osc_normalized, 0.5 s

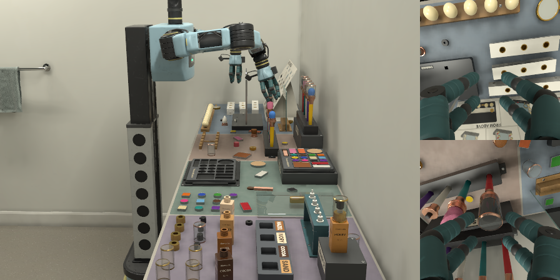R 473 -22 1012, 33 -8 -94, 26 97 1, 39, tips 19 -27 131, 19 28 132, -19 25 131, -19 -26 131. L 302 459 1011, 0 -1 -100, 13 99 -1, 27, tips 19 22 131, 19 -22 131, -19 -22 131, -19 22 131. Base. Camera 349 -2184 1424, -7 96 -27, 100 7 -2

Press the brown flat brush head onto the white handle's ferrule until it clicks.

[0.000, -0.012, -0.003, 0.000, 0.000, 0.000, 0.31, 0.000, 0.000, 0.000, 0.000, -0.004, -0.006, 0.000, 0.000, 0.000, 0.000, 0.000, 0.000, 0.000, 0.000, 0.000, 0.000, 0.000, 0.000, 0.51, 0.000, 0.000, 0.000, 0.000, 0.000, 0.000, 0.000, 0.000, 0.000, 0.000, 0.000, 0.000, 0.000, 0.000, 0.000]
